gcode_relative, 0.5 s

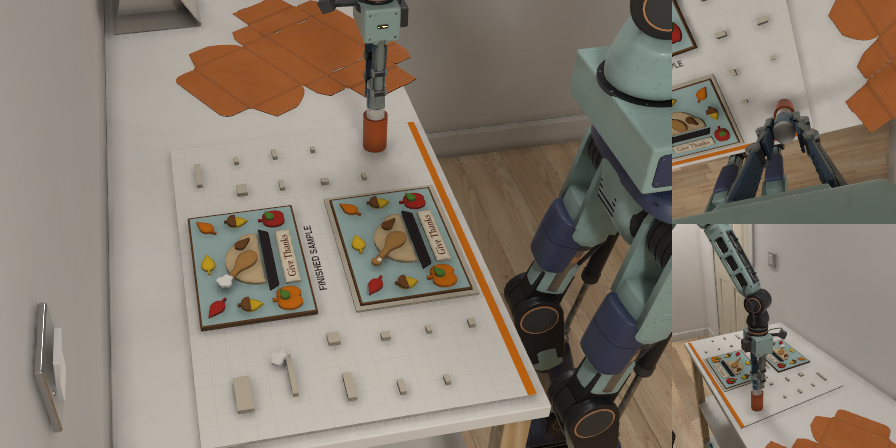R 382 -267 125, 0 1 -100, -1 -100 -1, 30. Base. Camera 711 1060 1018, -14 -74 -66, -98 20 -1

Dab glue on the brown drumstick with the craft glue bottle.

G91 G1 X-0.2 Y-0.4 Z-11.6 A0.0 B0.0 C0.0 S26.1
